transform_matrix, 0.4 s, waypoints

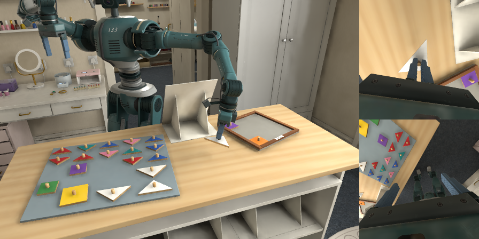R 416 18 405, 0 0 -100, 0 -100 0, 110. L 226 674 88, 7 -19 -98, -94 -33 0, 10. Base. Camera 1074 1006 613, -76 -47 -45, -51 86 -4
right matrix: 1.000 0.000 0.000 0.416 0.000 -1.000 0.000 0.018 0.000 0.000 -1.000 0.405; gripper: 0.110
left matrix: 0.327 -0.943 0.068 0.226 -0.923 -0.334 -0.190 0.674 0.201 -0.001 -0.980 0.088; gripper: 0.010
base: 0.000 0.000 0.000

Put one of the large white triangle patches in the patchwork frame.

right matrix: 1.000 0.000 0.000 0.416 0.000 -1.000 0.000 0.018 0.000 0.000 -1.000 0.404
left matrix: 0.082 -0.997 0.018 0.081 -0.976 -0.084 -0.203 0.717 0.204 -0.001 -0.979 0.079; gripper: 0.000
